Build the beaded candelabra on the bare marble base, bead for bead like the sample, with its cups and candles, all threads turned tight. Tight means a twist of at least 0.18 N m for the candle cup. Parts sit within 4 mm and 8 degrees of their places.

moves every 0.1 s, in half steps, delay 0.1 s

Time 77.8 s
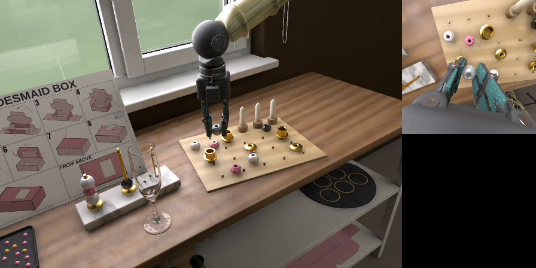C531 R497601432500600500600500494027e599498474

R443476465498466502500
R443476465500464500500
R441476464500464500500
R441476466500464502500
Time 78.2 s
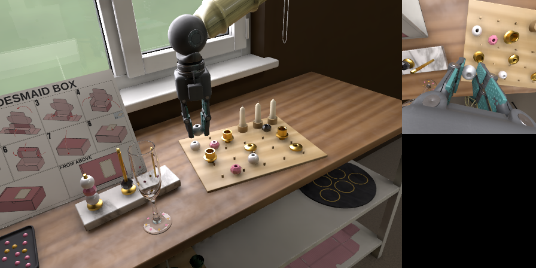C531 R485596424500600500598500521027e587497470

R443476465500464502500
R443476465500464500500
R441476466500466500500
R441474466500464500500
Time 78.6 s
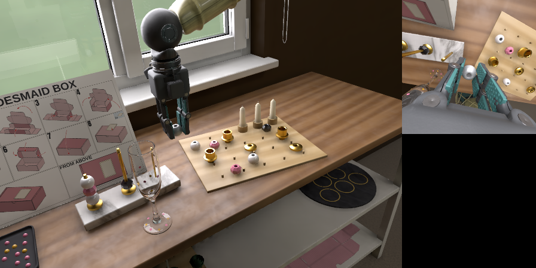C531 R472591417500600500588500547027e575496465

R443476465500464502500
R443476465500464502500
R443476465500466500500
R441476464500466500500
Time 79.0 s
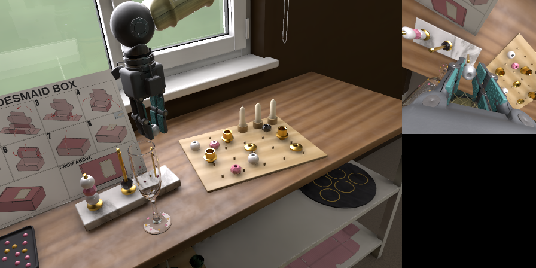C531 R459586409500600500572500569027e564496459

R443480465500470502500
R444490467500482502500
R450502470
R465518479
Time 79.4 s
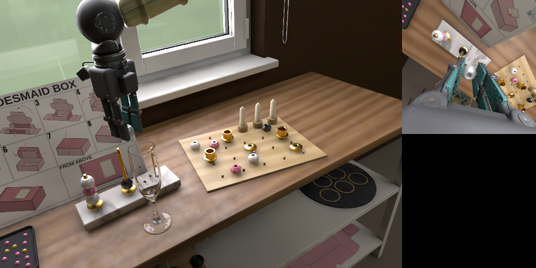C531 R447581402500600500556500583027e552497451

R483526489
R495520497
hold
hold
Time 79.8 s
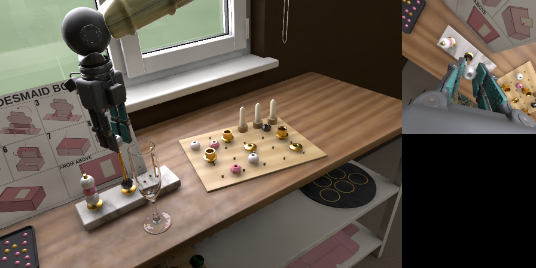C531 R442586399500600500556500583027e547500448

R502498498500498500500
hold
R500500500
hold
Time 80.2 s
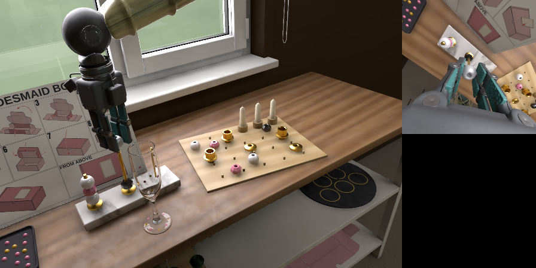C531 R442586399500600500555500583027e547500448

R500500500
hold
R500502500
R500504498
R502508498
R502510500
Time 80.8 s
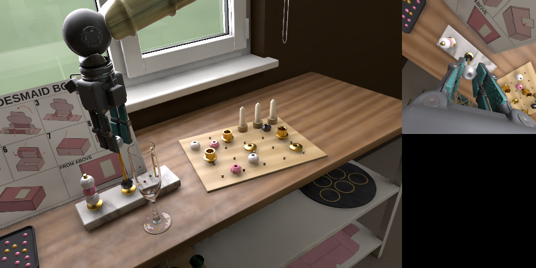C531 R442586399500600500555500583027e547500448

R500512500
R500508500
hold
hold
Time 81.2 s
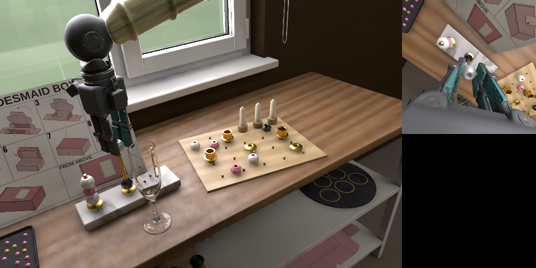C531 R442589399500600500555500583027e547501448

R500528498
R500556498
R500574500
R500572500
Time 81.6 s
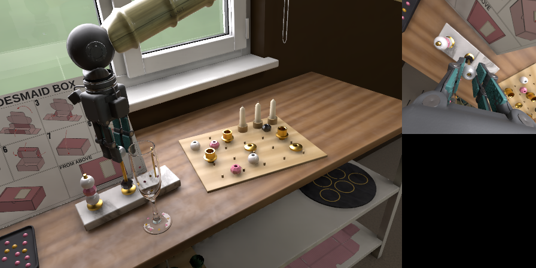C531 R442597399500600500555500583027e545507448

R502558500
R500540500500500500513
R500520500
hold
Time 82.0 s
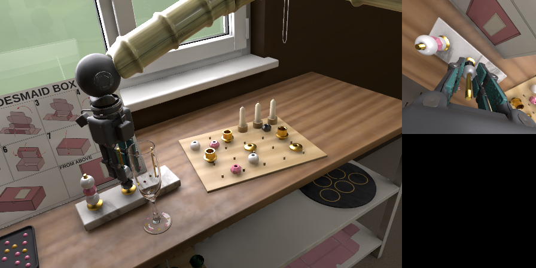C531 R442608399500600500555500583028e544511448

hold
hold
hold
R500476500
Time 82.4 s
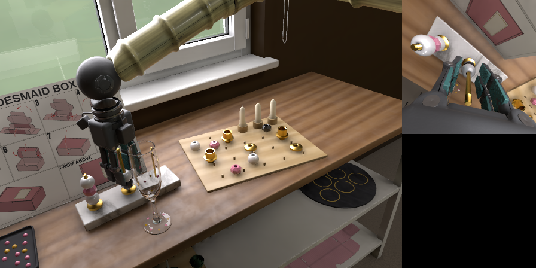C531 R442608399500600500555500583040e544512448

R500450500
R500422498
R502408498
R505408503500502500500
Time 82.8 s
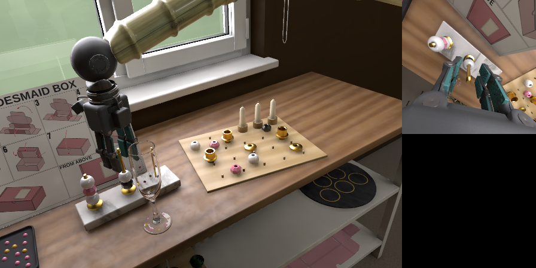C531 R442596399500600500555500583040e545507449

R512422510500504500500
R529444520500504500500
R546466531500504500500
R563490546500504498500
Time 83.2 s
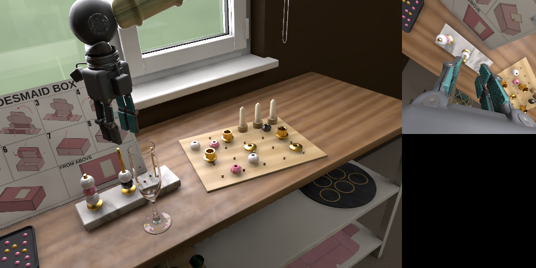C531 R446581402499600500557500582040e551497451

R576504557500504498500
R585510561500504500500
R589512561500504500500
R589512561500506498500
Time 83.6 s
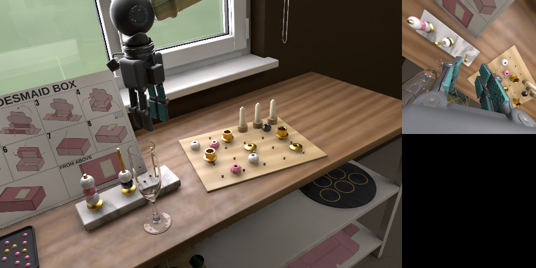C531 R464582414499600500560500580040e567495461

R587512563500506498500
R587512563500506498500
R589512562
R589514562500504498500
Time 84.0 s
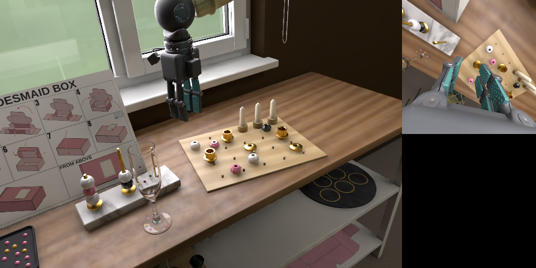C531 R483584428499600500563500577040e588496470

R587512563500506500500e600516527
R589512562502506500500e601516523
R589512562502506498500e600518519
R587512561500506498500
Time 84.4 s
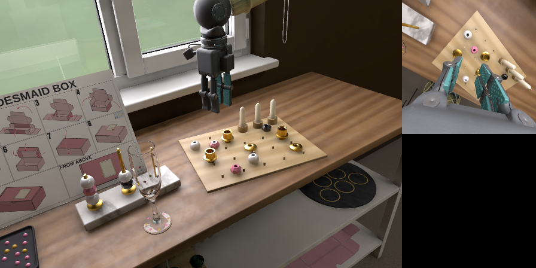C531 R505588443499600500567500574040e617500477

R587512561500504498500
R589512562500504498500
R585512561500506500500
R582516558
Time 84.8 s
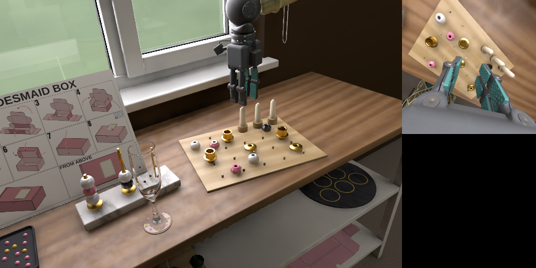C531 R522590455499600500569501572040e634503478

R575522553502504498500
R558538541502504498500
R538552526e533532499
R521570514500502498500e511534504
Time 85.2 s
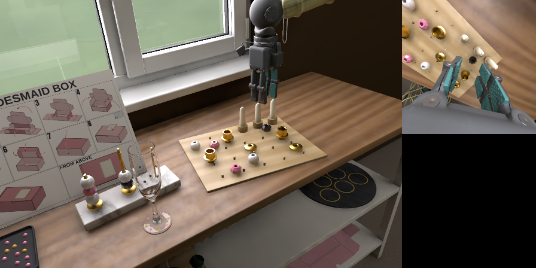C531 R537597466499600500571500570040e652509477

R507578505
R500568500
R500546498
R500522498
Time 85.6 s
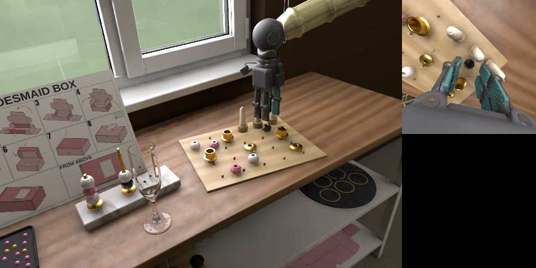C531 R539612467500600500572500570040e652515478

hold
hold
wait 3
R502520500
R502542500
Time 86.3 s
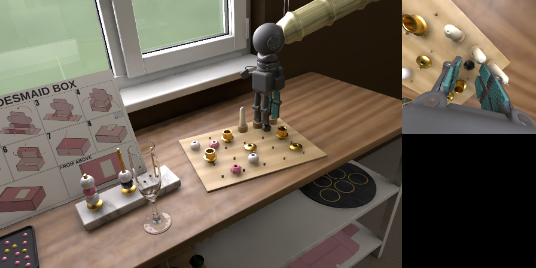C531 R539614467500600500572500570040e651516479

R502544500
R500532500
R500516498
hold
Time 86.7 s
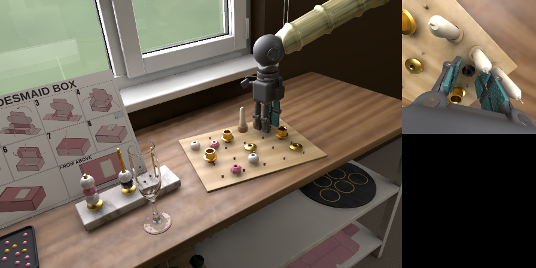C531 R539622467500600500572500570040e649518479

hold
R500500498500500500474
hold
hold
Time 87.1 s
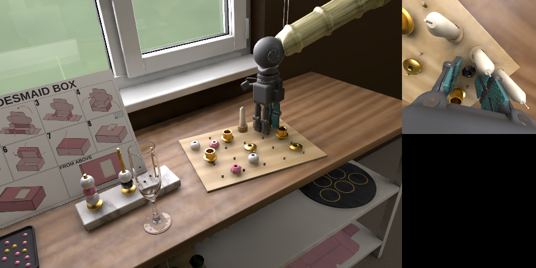C531 R539623467500600500572500570028e649518479

R500498500
hold
hold
hold
R500476498
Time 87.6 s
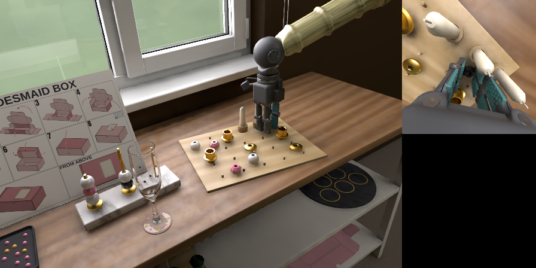C531 R539623467500600500572500570025e649518479

R500448498
R498422498e525480494
R498406498
R493402495500498500500
